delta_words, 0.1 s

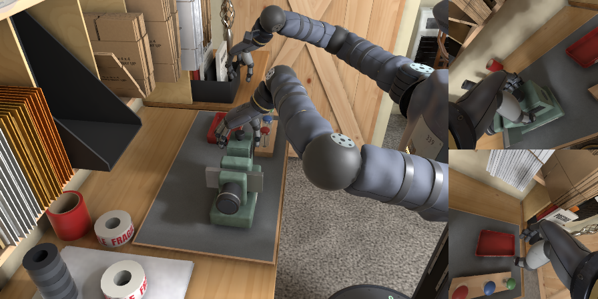R 30 515 1091, 0 100 0, -81 0 59, 43, tips 15 18 125, 24 76 126, 6 76 125, -10 40 66, -22 39 60. L 18 576 808, 0 100 0, 98 0 -20, 74, tips 15 -2 125, 21 -92 125, 4 -91 125, -12 -92 122, -27 -93 108. Base. Camera 751, -3 60 80, 100 4 0

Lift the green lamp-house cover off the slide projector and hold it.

R right 0 open 1t500500500i500500500m500500500r500500500l500500500 L right 1 down 16 tipaway 0 open 1t500500500i500500500m500500500r500500500l500500501 B500500500
